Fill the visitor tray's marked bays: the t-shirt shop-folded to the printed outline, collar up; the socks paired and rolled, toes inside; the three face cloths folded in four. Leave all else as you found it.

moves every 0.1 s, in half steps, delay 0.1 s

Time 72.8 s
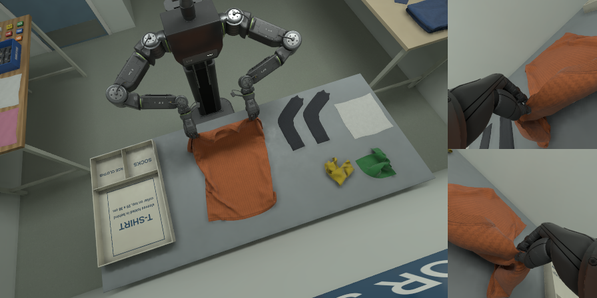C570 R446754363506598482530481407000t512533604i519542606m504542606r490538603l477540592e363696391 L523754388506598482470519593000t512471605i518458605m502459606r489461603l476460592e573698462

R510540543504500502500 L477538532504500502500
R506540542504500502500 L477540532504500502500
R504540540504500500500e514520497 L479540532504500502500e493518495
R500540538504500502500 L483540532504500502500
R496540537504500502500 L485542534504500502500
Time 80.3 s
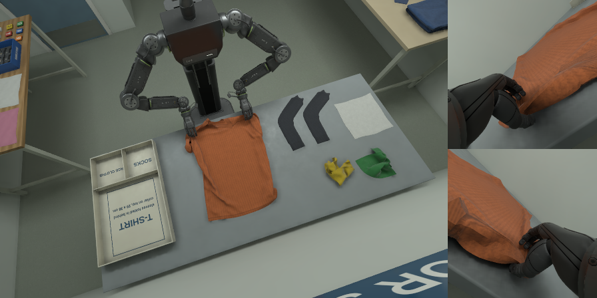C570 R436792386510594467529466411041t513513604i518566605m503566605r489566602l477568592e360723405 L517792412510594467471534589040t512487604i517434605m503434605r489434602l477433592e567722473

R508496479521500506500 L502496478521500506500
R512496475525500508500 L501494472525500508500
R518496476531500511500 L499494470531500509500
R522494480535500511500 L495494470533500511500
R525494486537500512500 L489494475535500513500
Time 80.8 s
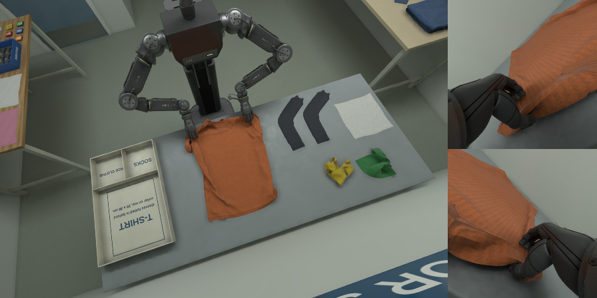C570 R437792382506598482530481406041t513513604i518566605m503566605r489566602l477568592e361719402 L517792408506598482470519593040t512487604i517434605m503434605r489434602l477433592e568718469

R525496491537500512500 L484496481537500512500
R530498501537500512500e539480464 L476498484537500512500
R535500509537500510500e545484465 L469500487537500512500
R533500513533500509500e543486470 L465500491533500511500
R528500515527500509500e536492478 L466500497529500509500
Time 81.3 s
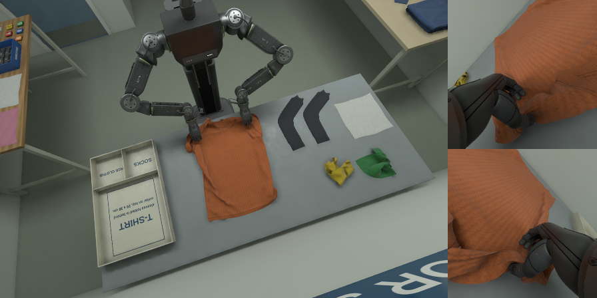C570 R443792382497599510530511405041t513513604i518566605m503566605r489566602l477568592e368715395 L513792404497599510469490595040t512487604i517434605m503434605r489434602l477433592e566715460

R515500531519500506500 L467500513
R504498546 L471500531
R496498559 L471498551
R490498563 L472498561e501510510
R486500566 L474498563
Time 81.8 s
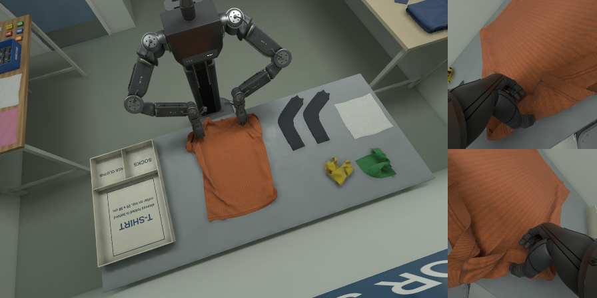C570 R447792388493597523530524408040t513513604i518566605m503566605r489566602l477568592e372715393 L507792407493597522470476592040t512487604i517434605m503434605r489434602l477433592e564716456

R482500566 L474500563502500500500
R480500566e491512511 L476500565
R481500568e491512511 L476500567
R482500566e493514511 L478500564
R484500562e495516513 L480500560
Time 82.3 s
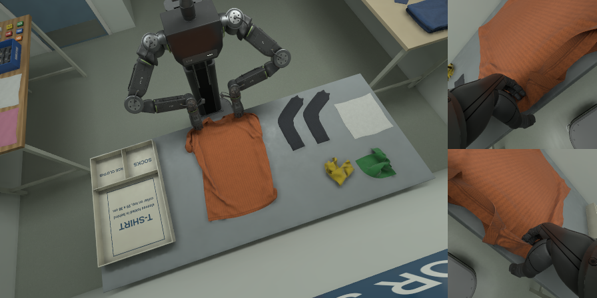C570 R443792403493597523530524408040t513513604i518566605m503566605r489566602l477568592e370718395 L501792422493597523470476592040t512487604i517434605m503434605r489434602l477433592e564718459

R487498548e499508506 L484500546
R489498533e502500500 L489498531
R491492515e503488492 L498492518
R492482503e501478488 L505482508
R491468491e494466484 L512468499e514472499
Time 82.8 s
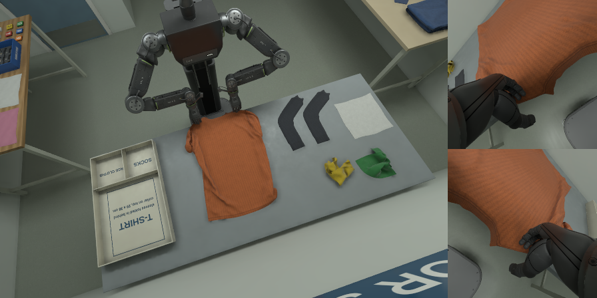C570 R440791413493597523530524408040t513513604i518566605m503566605r489566602l477568592e369720397 L498792431493597523470476592040t512487604i517434605m503434605r489434602l477433592e564721462

R490456485e488458485 L517456492e520460494
R490448477e483454488 L521448488e524454496
R489446473e479454490 L523446484e522448494
R491452473e485452489 L523452484e519446490
R494460477e493452487 L519460484e515454492
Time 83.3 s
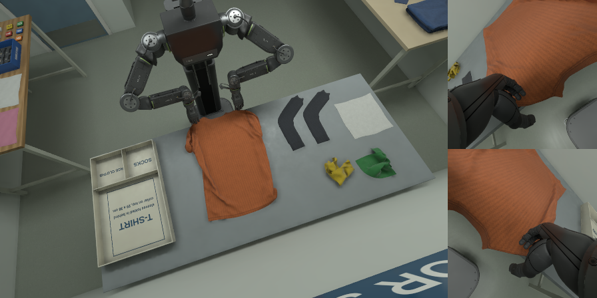C570 R438782409493597523530524408040t513513604i518566605m503566605r489566602l477568592e367711394 L502783429493597523470476592040t512487604i517434605m503434605r489434602l477433592e568713462

R496476484e499466488 L513476489e510472497
L506488495
hold
hold
hold
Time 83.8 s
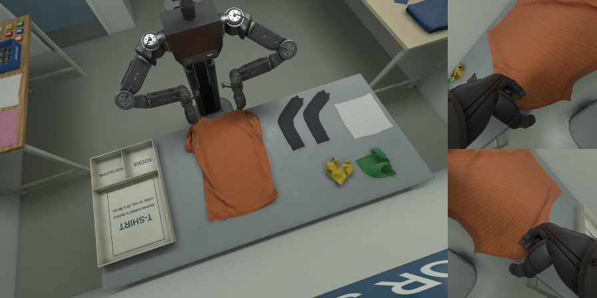C570 R437777405493597523530524408040t513513604i518566605m503566605r489566602l477568592e366705392 L504777427493597523470476592040t512487604i517434605m503434605r489434602l477433592e570707461

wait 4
R495494490498500498500t500498500i500502500m500502500r500503500l500503500 L510494497498500500500t500502500i500498500m500498500r500498500l500497500
R488490477494500499500t500495500i500505500m500505500r500505500l500505500 L519490490494500499500t500505500i500495500m500495500r500495500l500495500
R480484460492500497500 L532486483492500499500
R475484450490500497500 L542484478490500497500
R472484438488500497500 L554484473488500497500
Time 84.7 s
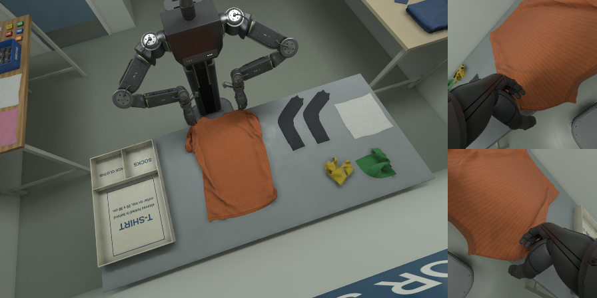C570 R436776402493598521530522407048t513509604i518570605m503570605r489570602l477572592e363703393 L507776425493598521470478593048t512491604i517430605m503431605r489430602l477428592e571705463

R469488431488500497500 L559486468487500495500
R469490427485500495500 L563490466485500495500
R469494427485500495500e468478521 L565494464485500495500
R469498429485500495500e472480519 L565496464487500495500
R471502429488500497500e479484514 L565500462487500495500
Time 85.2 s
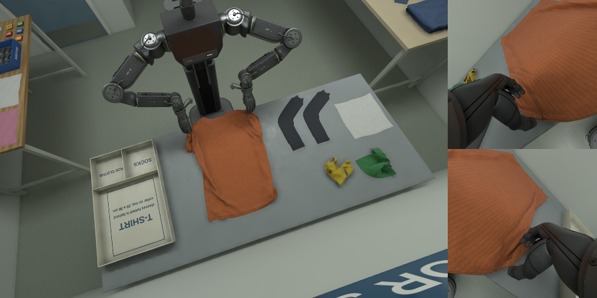C570 R430774386496599512530512406050t513508604i518571605m503571605r489571602l477573592e354698398 L520774418496599511470488595050t512492604i517429605m503430605r489429602l477428592e575700473

R473508428490500497500e483490512 L565508462489500495500
R473514428490500497500e487496509 L564516460490500497500
R475520434490500497500e494500505 L563522462490500497500
R478522440490500497500 L557522464
R481522452 L547522471492500497500
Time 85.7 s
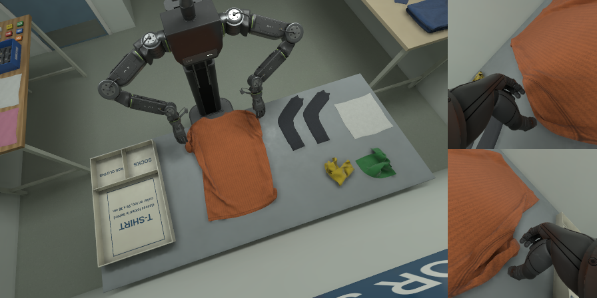C570 R424776370499600504531504405050t513508604i518571605m503571605r489571602l477573592e350696401 L534776408498600504470496595050t512492604i517429605m503430605r489429602l477428592e577698478

R484518463494500499500 L536518478
R490512479 L521512488
hold
hold
hold
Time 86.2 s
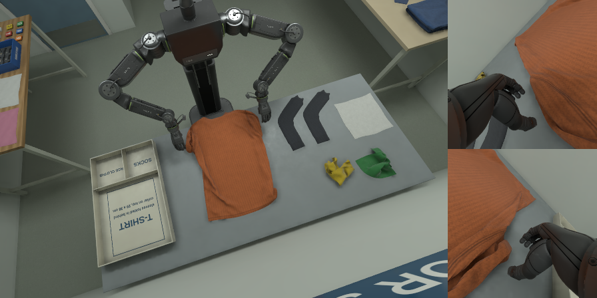C570 R421780362500600500531500405050t513508604i518571605m503571605r489571602l477573592e351697401 L542780404500600500470500595050t512492604i517429605m503430605r489429602l477428592e577699478

hold
hold
hold
L498498500
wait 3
R500502502500496500500 L500502502498500502500
R502506502500492500500 L502508502
R502512500500486500500 L506516501498500504500
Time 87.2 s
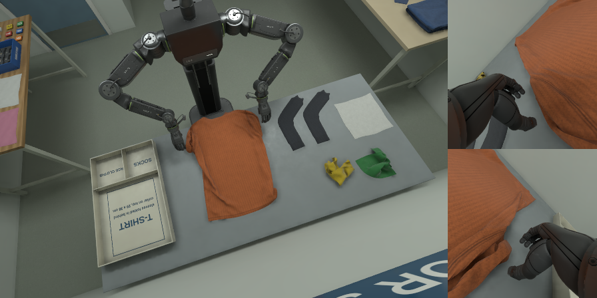C570 R421780362500600500531500405050t513508604i518571605m503571605r489571602l477573592e351697401 L542780403500600500470500595050t512492604i517429605m503430605r489429602l477428592e576699477

R502516500500484500500 L506520499499500506500
R504520500500480500500 L506524499497500508500
R504522502500478500500 L504526498497500508500
R504524502500476500500 L504526498497500510500e497508494
R506522501500476498500 L502526500497500508500e497506490
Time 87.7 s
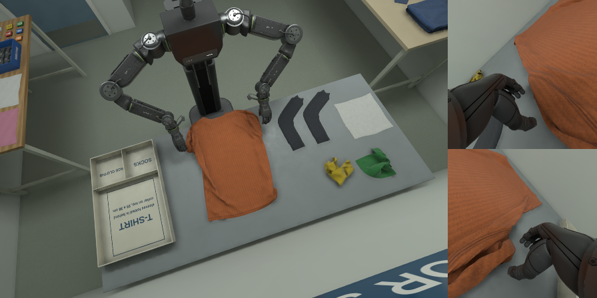C570 R422784362500600500543500410050t513508604i518571605m503571605r489571602l477573592e351698400 L543785403495600498470500595050t512492604i517429605m503430605r489429602l477428592e576700478

R506522501500482498500 L498524500497500506500e497508490
R506522503500488500500 L492524499498500504500
R506524503 L486522497
R508522503 L482520496
R506522503 L483518496
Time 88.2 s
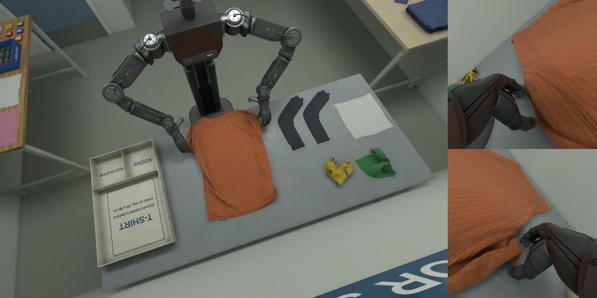C570 R423789362500600500554500416050t513508604i518571605m503571605r489571602l477573592e353700399 L542790402490599497470500595050t512492604i517429605m503430605r489429602l477428592e575703476

R504520504 L488518497
R504516502 L492514499
R502514502e511506493 L494510501
R502508502 L496506502
hold
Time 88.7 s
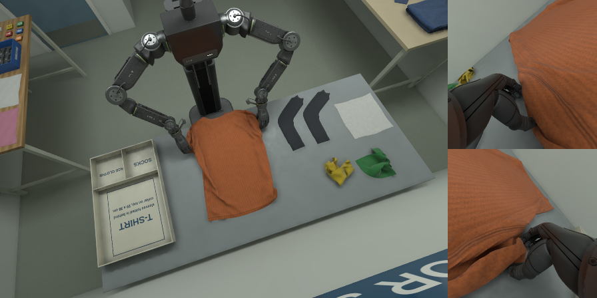C570 R425793362500600500554500416050t513508604i518571605m503571605r489571602l477573592e355703398 L539794401490599497470500595050t512492604i517429605m503430605r489429602l477428592e574706473

hold
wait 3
Rt500506500i500494500m500495500r500495500l500495500 L500500500t500494500i500505500m500505500r500505500l500505500
L500502500
R500502502t500506500m500495500r500495500 Lt500494500i500505500m500505500r500505500l500505500
Rt500504500i500495500m500495500r500495500l500496500 Lt500496500i500505500m500505500r500505500l500505500
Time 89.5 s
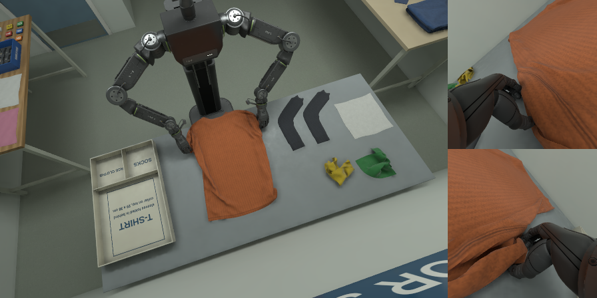C570 R425794362500600500554500416043t513512604i518567605m503567605r489567602l477569592e356702398 L539794401490599497470500595043t512489604i517433605m503433605r489432602l477432592e574706473

Rt500504500i500495500m500495500r500495500l500496500 Lt500496500i500505500m500505500r500505500l500505500
Rt500504500r500495500l500496500 Lt500496500i500505500m500505500r500505500l500505500
Ri500496500m500495500r500494500l500496500 L500502502t500496500i500505500m500505500r500505500l500505500
Rt500504500i500496500m500496500r500494500l500495500 Lt500496500i500505500m500505500r500505500l500505500
R498502502500500500500i500496500m500496500r500494500l500495500 Lt500496500i500505500m500505500r500505500l500505500
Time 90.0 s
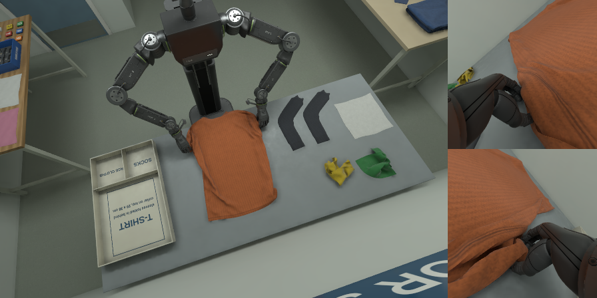C570 R425794362500600500554500416032t513517604i518562605m503561605r489560602l477563592e356703398 L539795401490599497470500595032t513484604i517439605m503439605r489440602l477439592e574706473

Rt500504500i500496500m500495500r500494500l500495500 Lt500496500i500505500m500505500r500505500l500505500
Rt499504500i500496500r500494500l500495500 Lt500496500i500505500m500505500r500504500l500505500
Ri500496500m500496500r500494500l500495500 Lt500495500i500505500m500505500r500505500l500505500
Rt500504500i500496500m500495500r500494500l500495500 Lt500495500i500505500m500505500r500505500l500505500
Rt500504500i500496500r500494500l500494500 Lt500495500i500505500m500505500r500505500l500505500
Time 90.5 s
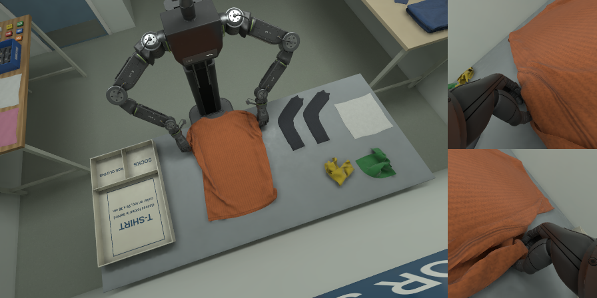C570 R425794362500600500554500416021t512522604i518557605m503554605r489551603l477555592e356703398 L539794401490599497470500595021t513480605i517446605m503447605r489447602l477446592e574706473

Rt500504500i500496500m500495500r500494500l500494500 Lt500495500i500506500m500505500r500505500l500505500
Rt500504500i500496500m500495500r500494500l500494500 Lt500494500i500506500m500505500r500505500l500505500
Rt500505500i500495500m500495500r500494499l501494500 Lt499494500i500506500m500505500r500505500l501505500
Rt500505500i500495500m500495500r500494499l501494500 Lt499494500i500506499m500505500r500505500l501505500
Rt500505500i500495500m500495500l500494500 Lt499494500i500507499m500505500r500505500l500506500
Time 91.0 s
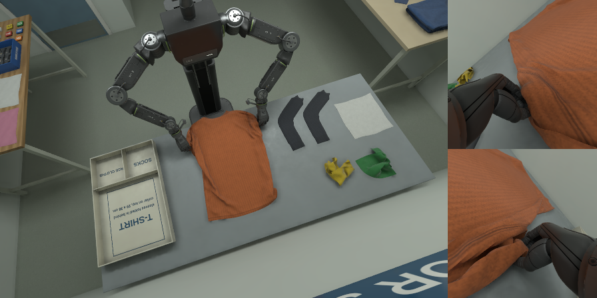C570 R425794362500600500554500416010t513527604i518552605m503547605r489542603l476547592e356703398 L539794401490599497470500595007t513474605i517454606m503454605r489454602l476454592e574706473

Rt500505500i500495500m500495500l500495500 Lt500493500m500505500r500505500l500505500
Rt500505500i500495500m500495500 L500504502t500493500i500504499m500505500r500505500
Rt500506500i500494500m500495500 Lt500492499
Rt500508499i500493499 L500504502t501486495i499506498m500503498
Rt500506499 Lt503469485i498516492m501508495
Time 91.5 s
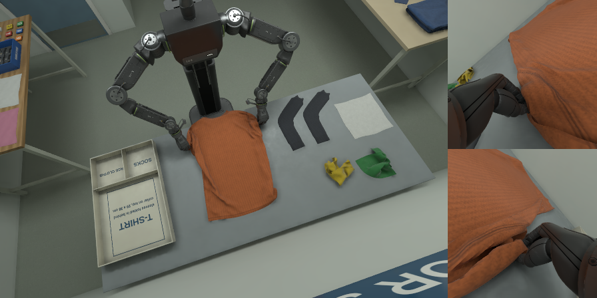C570 R425794362500600500554500416001t513531605i518547606m503542606r489538602l477540592e356703398 L539794401490599497470500595000t513469606i518458605m503461606r489461602l477460592e574706473

Rt501519493i499489496m501493496 Lt506457472i497524486m502512493
Rt504535483i498481492m501489494 Lt507460471i497524485m502512493
Rt507546469i497473485m502485490 Lt508464473
Rt507547468i497473485m501484490 Lt508468475i496523486m502511493
hold
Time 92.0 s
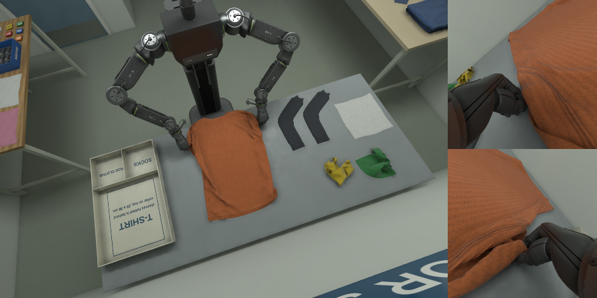C570 R425794362500600500554500416000t513531606i518545606m504541607r489538602l477540592e356703398 L539795401490599497470500595000t511456602i518461604m503463605r489462602l477460592e574706473

Li496522487
Lt507471477
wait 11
R494498501500502500500 L502498502
R490494501 L506492503500500498500
R486488499500506500500 L513488505500500496500
R482484500500506500500 L515482507502500496500
R478482498500508500500 L519482510502500496500
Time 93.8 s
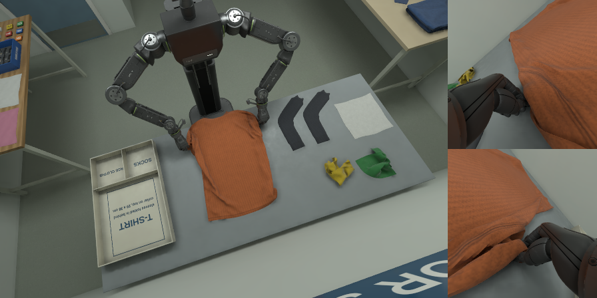C570 R424793362500600500553500415000t512532606i518544606m503542607r489538602l477540592e354702399 L540794401491600497470500595000t512454600i518462604m503463605r489462602l477460592e574705474

R474484497500510500500 L521482512502500496500
R472486497500512500500 L525484512502500496500
R470488497500512500500 L525486510502500496500t501510504i499497501m500496500r500496500l500498500
R468488497500512500500 L527488511502500496500t500511505i500496500m500496501l500496500
R468490497500512500500 L527488511502500496500
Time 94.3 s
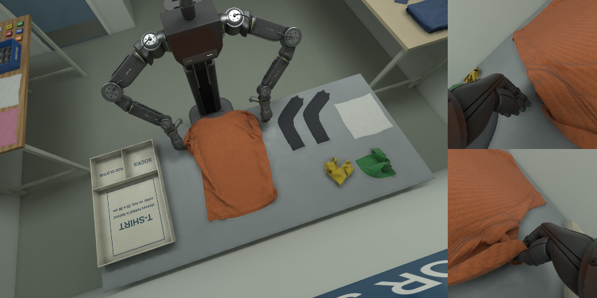C570 R418790361500600500547500411000t512532606i518544606m503542607r489538602l477540592e350700401 L545790403494600498470500595000t512454601i518461605m503462605r489462602l477460592e576702477

R468490497500512500500 L529488513500500496500t501496498i500506497m500501499
R468490497500512500500 L527488513500500496500t500502500i501503499m500500499
R466492497500512500500 L530490515502500496500t499507502i501501501m500499500
R466494497500512500500 L530492515502500496500t499507502
R466496497500510500500 L530494515502500496500t498506501m500500501
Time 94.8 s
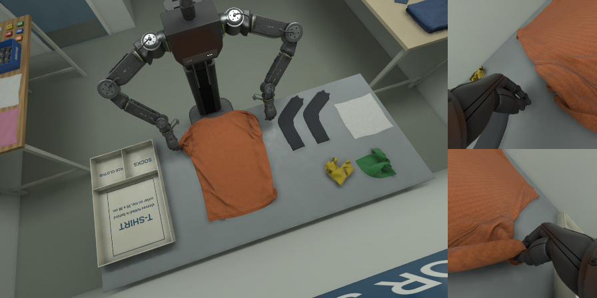C570 R411788360500600500538500408000t512532606i518544606m503542607r489538602l477540592e346698405 L552788406497600499470500595000t512455601i520459605m503459605r489458602l477456592e577700482

R468496499500510500500 L528496515t498508502i500499500m500499500
R472496499498508500500 L523496512
R480498500498506500500 L517498510500500498500t498506501i500499500m500499500
R488498499500504500500 L511498507
R494500501 Lt497504501
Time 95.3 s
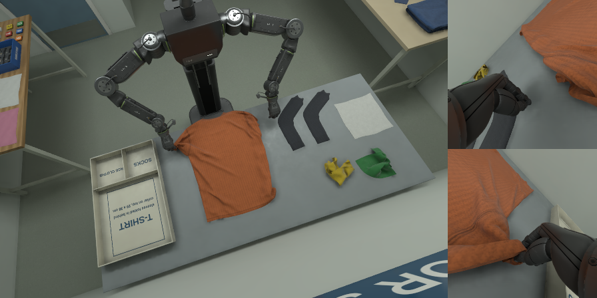C570 R405787359500600500532500405000t512532606i518544606m503542607r489538602l477540592e343697408 L557787408499600500470500595000t512458601i520459605m503460605r489458602l477456592e577698485

Lt497504501i501499501
hold
Li502498501
hold
hold
hold
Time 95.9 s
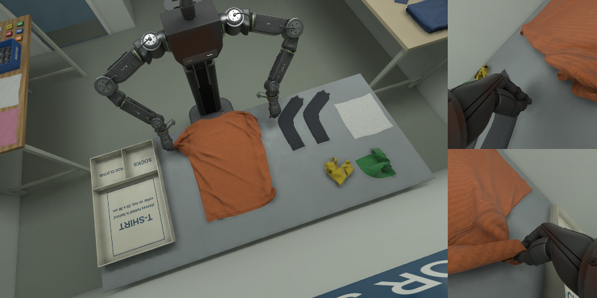C570 R404787359500600500531500405000t512532606i518544606m503542607r489538602l477540592e343697409 L558787409500600500470500595000t512458601i521459605m503460605r489458602l477456592e578698486

hold
L496498500
L492498497500500502500t496511502i501494502m499494502r500494501l499495501
R498498502 L487498495498500504500t496526503i502482503m499480503r500485502l498483502
L485498493499500506500t496537503i503469503m498472503r499472500l499473501
L483498492497500506500t498532501i500471500m500472500r500477500l501479500
L481496490497500508500t501519499i498480498m501484498r501486499l501486498e499500486
